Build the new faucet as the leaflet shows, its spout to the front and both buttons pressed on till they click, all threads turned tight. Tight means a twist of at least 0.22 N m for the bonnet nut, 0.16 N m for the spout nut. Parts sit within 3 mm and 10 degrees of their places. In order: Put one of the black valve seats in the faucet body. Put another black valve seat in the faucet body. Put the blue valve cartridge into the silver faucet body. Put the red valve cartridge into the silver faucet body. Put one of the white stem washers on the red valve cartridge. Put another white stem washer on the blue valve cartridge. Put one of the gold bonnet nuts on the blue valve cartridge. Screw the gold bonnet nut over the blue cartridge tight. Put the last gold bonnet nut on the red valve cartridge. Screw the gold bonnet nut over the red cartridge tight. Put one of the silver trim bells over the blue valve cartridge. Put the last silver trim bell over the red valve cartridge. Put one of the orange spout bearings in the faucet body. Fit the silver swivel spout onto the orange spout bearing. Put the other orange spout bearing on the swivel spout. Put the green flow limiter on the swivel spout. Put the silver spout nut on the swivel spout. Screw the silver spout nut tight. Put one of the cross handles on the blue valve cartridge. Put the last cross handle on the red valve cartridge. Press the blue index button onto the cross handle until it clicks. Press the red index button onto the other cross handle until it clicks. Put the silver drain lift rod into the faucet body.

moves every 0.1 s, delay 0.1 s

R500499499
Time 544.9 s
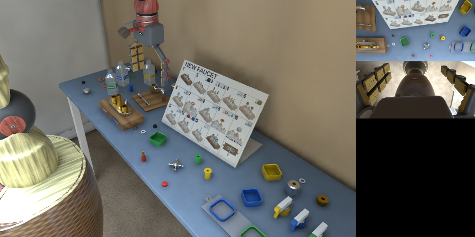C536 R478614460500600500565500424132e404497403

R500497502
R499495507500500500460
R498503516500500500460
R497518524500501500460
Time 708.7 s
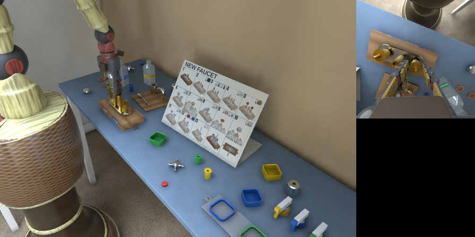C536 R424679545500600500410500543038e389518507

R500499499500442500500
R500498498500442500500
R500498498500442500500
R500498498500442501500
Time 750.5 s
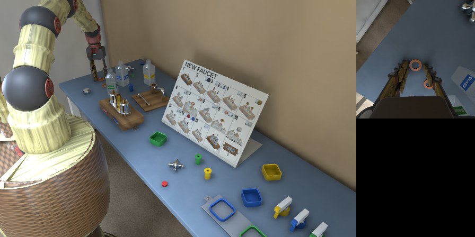C536 R389700622500600500600500491046e391575531

hold
hold
hold
hold
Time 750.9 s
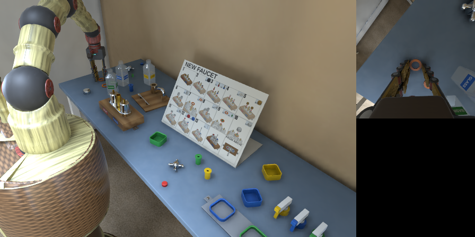C536 R389700621500600500600500491035e391574530

R500496499500500500490
R500488498
R500477498
R501461496
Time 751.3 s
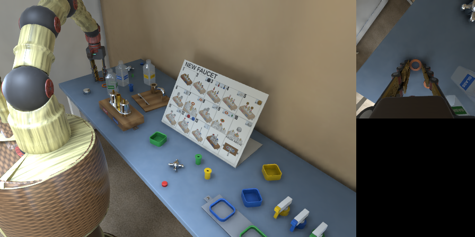C536 R389699621500600500600500491034e391574530

R503450492
R506444486499498500500
R509444479499497500500
R514448472499496500500
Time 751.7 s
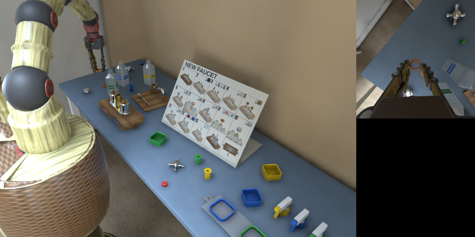C536 R390681619500600501600500492034e392560525

R518453464499496500500
R522463456499496500500
R523472450499496500500
R525482447499496500500
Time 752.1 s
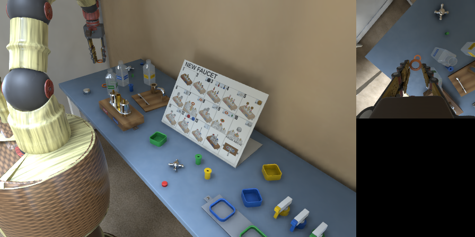C536 R396663606500600501600500498034e395541512

R526489446499496500500
R527495444499496500500
R527499444499496500500
R527502444499496500500
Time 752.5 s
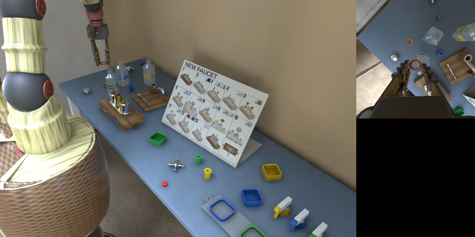C536 R407658585500600501600500503034e400528497

R527504444499495500500
R527504445499495499500
R527504445499496499500
R527504445499496499500
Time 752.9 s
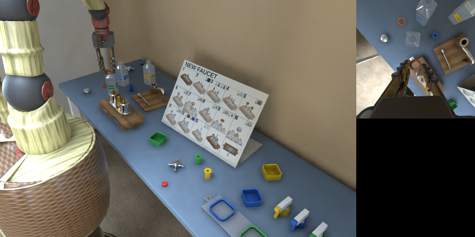C536 R418660563499600501600500510034e404520484

R526505446499496500500
R524508450499496500500
R520511457499497500500
R514514470499498499500
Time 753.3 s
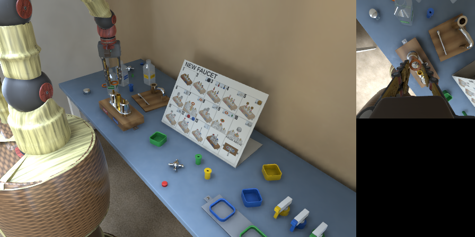C536 R428663542499600501599501515034e408516473

R508514483
R503512491499499499500
R501508497
R500503498
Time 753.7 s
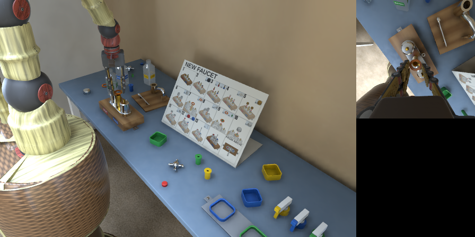C536 R432669534500600500598500517034e410517472

hold
hold
hold
hold
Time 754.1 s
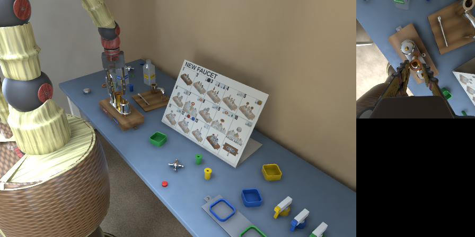C536 R432670533500600500598500518034e411517473

R500501500
R499503500
R499506499
R499507499
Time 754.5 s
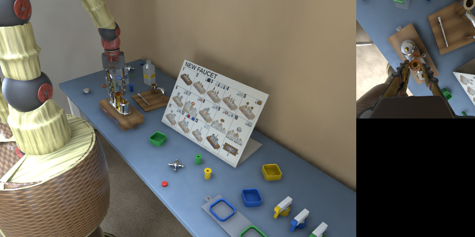C536 R432671534500600500598500518034e411518474

R500510498
R500512498
R500514498
R500514499
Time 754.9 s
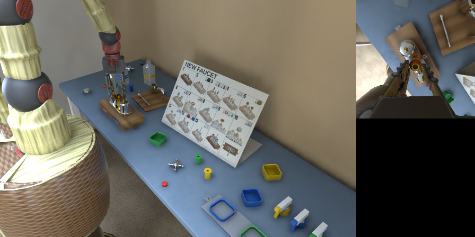C536 R432676534500600500598500518034e412520476

R500514499
R500514499
R500513499
R500512499501500500500
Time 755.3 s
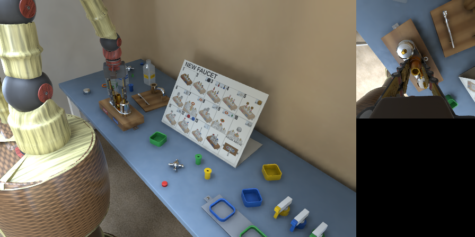C536 R432683534500600500598500518034e413524481

R500507499
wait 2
R499498498500500500510
R499498498500500500505
hold
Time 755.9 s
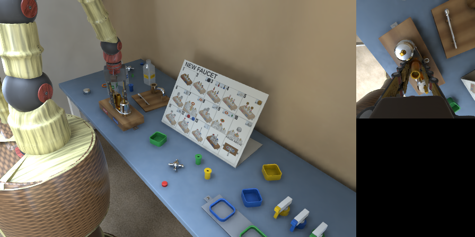C536 R432685534500600500598500518034e414526483

R500499499
hold
hold
R500496498
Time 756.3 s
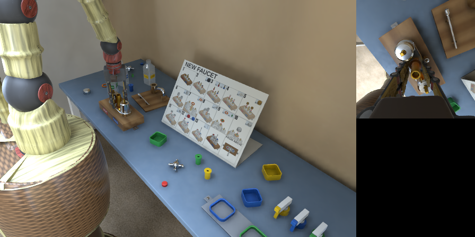C536 R432686534500600500598500518039e414526483

R500489498
R500480499
R500467499
R502459501
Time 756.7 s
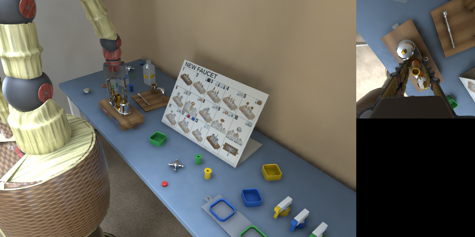C536 R432681534500600500598500518039e413524480

R510458508500497500500
R519465517500493500524
R530477528499490500500
R537488535499489500500
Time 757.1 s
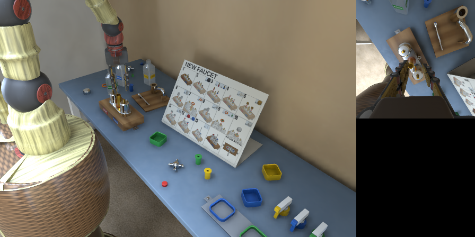C536 R437666539500600501597499524039e412517473

R539499538500489500500
R539503538500489500500
R538505536501489499500
R539506536501489499500
